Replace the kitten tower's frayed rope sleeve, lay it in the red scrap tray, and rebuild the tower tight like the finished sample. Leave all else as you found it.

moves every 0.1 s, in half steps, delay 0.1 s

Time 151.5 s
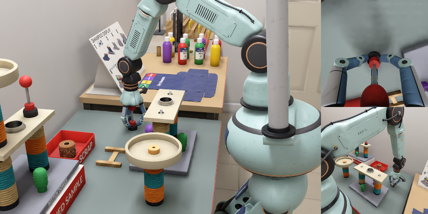C524 R470668592500600500543500410033t500475645i520512645m479512645e508532568

Rt500503500i497498499m503498499
Rt500507502i494496502m506497502
Rt500510501i493496501m508495501
Rt500504501i498499501m502498501
Rt500504498i494496497m505497498
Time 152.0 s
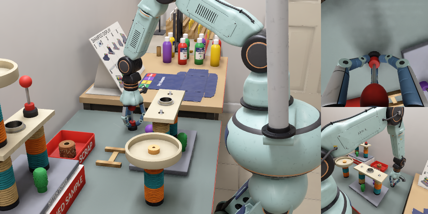C524 R470668592500600500543500410024t500480647i517510647m482510647e508532568

Rt500507496i491495495m508495495
hold
hold
hold
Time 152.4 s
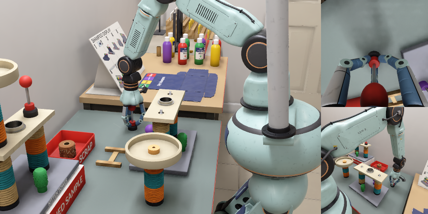C524 R470668592500600500543500410022t500482647i516510647m483510646e508532568

R500478500
R500448500
R498418499t500504498i494496497m506497497
R501404498
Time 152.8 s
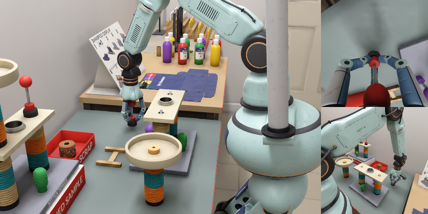C524 R470660592500600500543500410021t500482646i516510647m483510646e510528567

R503396499t500505498i493495497m507496497
R508398497500498500500t500506498
R522402486500492500500i492495496m508495497
R536410474498488499500
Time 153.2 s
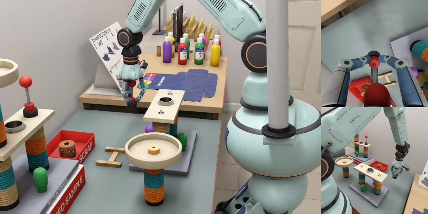C524 R471638591499600500545501410021t500482646i516509647m483510646e519513561

R551416466498486499500t500506497
R559424463501486498500
R564430456501484498500
R567436454498484499500
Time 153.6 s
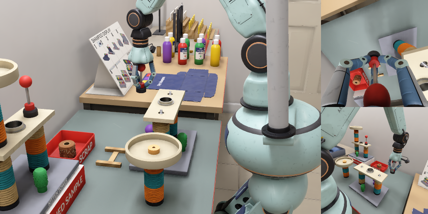C524 R483621584499600501554501416021t500482646i516509647m483510647e533498553

R575450451498484499500
R581466447499484497500
R576486449499484497500
R569498454500486500500
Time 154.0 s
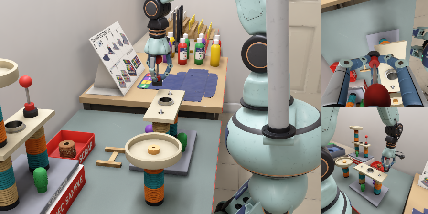C524 R499611573500600500563501423021t500482646i516509647m483509647e549488542

R551510466500490500500t500505498i494495497m507496497
R532516477498494499500t500504498i495496497m505497497
R516512490
hold
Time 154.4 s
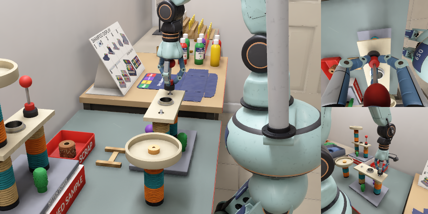C524 R509613566499600500568501427022t500481646i516509647m483509646e556484538

R500500500m505497498
hold
hold
R501506498
R501514498
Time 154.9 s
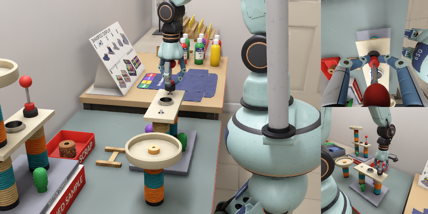C524 R509614566500600500568500427022t500481646i516509646m483509646e556485538

R501514498
R500512500
hold
hold
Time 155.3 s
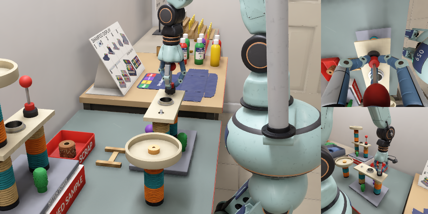C524 R509616566500600500568500427022t500481646i516509646m483509646e554485539

hold
R500502500
R500506500500508500500
R500504500500546500500
R501502498500586500500t500506498i493497497m506497497
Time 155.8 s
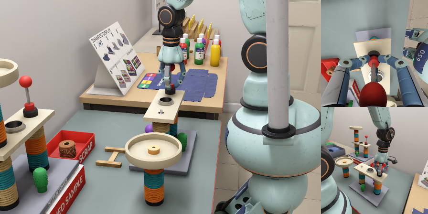C524 R509617566500600500567500426022t500480647i516508646m483509646e554485539

R501502498501608498500t500507498i492497497m507496497
R502502501501612498500t500508497i491497496
R502502501502612501500
R503502499502610501500
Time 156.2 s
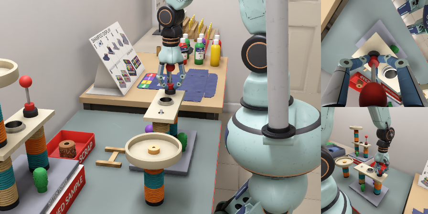C524 R509617566500600500501500400022t500481647i516508646m483510646e554485539

R503502499500612500500m508495496
R502502501499610497500
R502502501499614497500
R503502499501612498500
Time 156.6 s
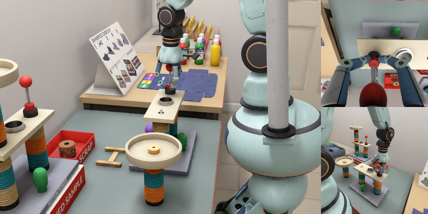C524 R509617566500600500428500431022t500481647i515510646m482510646e554485539

R504502500501610498500
R504502500500612500500
R504502500500612500500
R504502500501612498500
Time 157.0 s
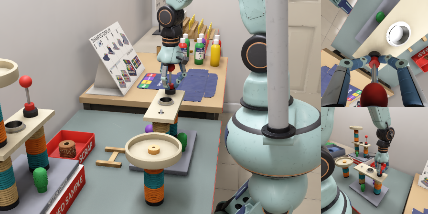C524 R509617566500600500400500506022t500482646i516510646m483511646e554485539

R504502500499612497500
R504502500498612499500
R504502500500612500500
R505502498501612498500
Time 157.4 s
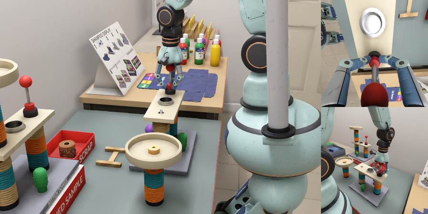C524 R509617566500600500437500577022t500482646i516510646m483512646e554486539

R503502497499612497500
R503504497498610499500
R505504498500612500500
R503502497501612498500
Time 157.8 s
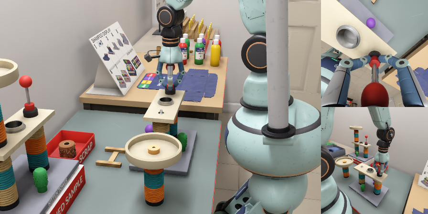C524 R509617566500600500514500599022t500482646i517510646m484512646e554486539

R503502497498612499500
R503502497498612499500
R503502497498610499500
R503504497500610500500i490496496
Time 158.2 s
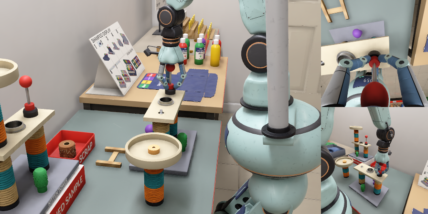C524 R509617566500600501582500557022t500481646i518508646m485511646e554486539

R503504497500610500500t500503498i493498497m503496498
R501502498500604500500t500497499i500502499m498500500
R501502498498566499500t500494500i504505500m493503501
Rt500494500i505506501m493503501
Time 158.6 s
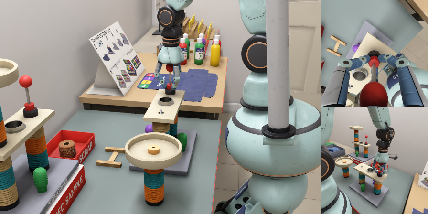C524 R509617566500600501598500481023t500480646i517508646m484510645e553486539

R500500500500504500500t500495501i505504501
hold
Rt500499500
R500500500500492500500
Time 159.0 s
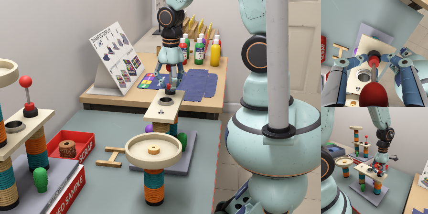C524 R509618566500600500595500470036t500474647i522513646m478513646e553486539

R500500500500454500500t500501500
R500500500500412500500
R500500500500392500500
R500500500500390500500
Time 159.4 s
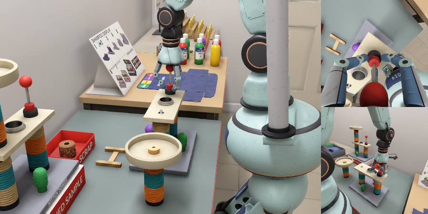C524 R509618566500600500600500503036t500474647i523513646m477513646e553486539

R500500500498392499500
R500500500498390499500
R500500500500388500500
R500500500500388500500
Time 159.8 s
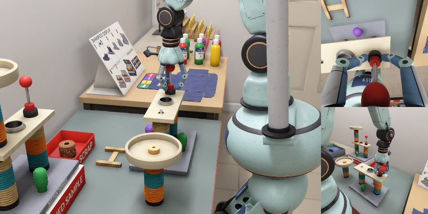C524 R509618566501600500566500575036t500474647i523513646m477513646e553486539

R500500500498390499500
R499502502498390499500
R499502502500388500500
R500500500500388500500
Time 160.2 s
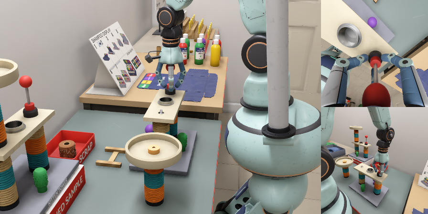C524 R509618566501600500490500599036t500474647i523513646m477513646e553486539

R500498500498390499500
R500500500498388499500
R500500500500390500500
R500500500500388500500
